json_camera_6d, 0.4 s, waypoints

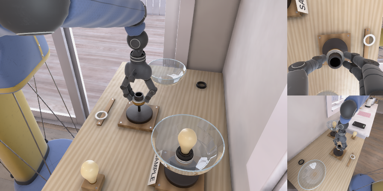R -21 5 931, 0 78 63, -93 -22 29, 49, tips 0 -37 177, 15 34 178, -15 34 178. Base. Camera 713, -1 -78 -63
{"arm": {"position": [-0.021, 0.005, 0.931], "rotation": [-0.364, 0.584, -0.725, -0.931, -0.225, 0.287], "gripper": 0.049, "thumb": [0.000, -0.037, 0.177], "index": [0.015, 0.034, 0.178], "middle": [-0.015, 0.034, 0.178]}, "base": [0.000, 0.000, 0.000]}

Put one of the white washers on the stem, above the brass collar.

{"arm": {"position": [-0.021, 0.005, 0.931], "rotation": [-0.364, 0.584, -0.725, -0.931, -0.225, 0.287], "gripper": 0.058, "thumb": [0.000, -0.041, 0.177], "index": [0.015, 0.038, 0.178], "middle": [-0.015, 0.038, 0.178]}, "base": [0.000, 0.000, 0.000]}
